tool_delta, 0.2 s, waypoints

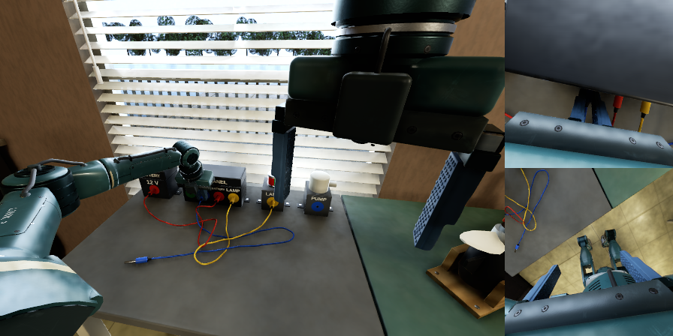R 84 122 155, 0 100 0, 87 0 -50, 110. L -177 444 617, 6 94 33, 99 0 -17, 12. Base. Camera 492, 0 47 88, 100 0 0

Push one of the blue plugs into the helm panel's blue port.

R500500500 L499501500500500500520 B500500500
